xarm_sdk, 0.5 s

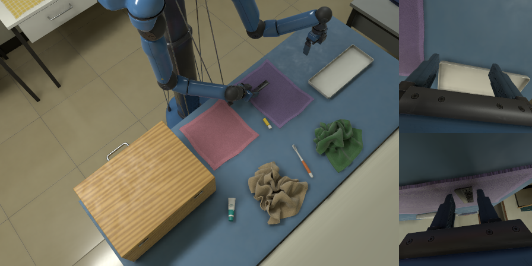R 312 157 845, 1 73 -69, -100 2 0, 42. L 386 504 984, 0 0 -100, 0 100 0, 94. Base. Camera 945 -637 2425, -37 24 -90, 66 75 -7
right.set_servo_cartesian([311.8, 156.8, 845.4, -179.9, 46.7, -90.9])
right.set_gripper_position(382)
left.set_servo_cartesian([386.0, 504.2, 984.1, 179.9, 0.1, -180.0])
left.set_gripper_position(850)
base.move(0.0, 0.0, 0.0)

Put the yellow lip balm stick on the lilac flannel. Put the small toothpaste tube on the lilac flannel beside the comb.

right.set_servo_cartesian([332.7, 113.8, 901.5, -180.6, 45.4, -101.1])
right.set_gripper_position(418)
left.set_servo_cartesian([397.2, 460.1, 985.3, 180.2, 2.9, -181.2])
left.set_gripper_position(643)
base.move(0.1, 0.1, 0.0)
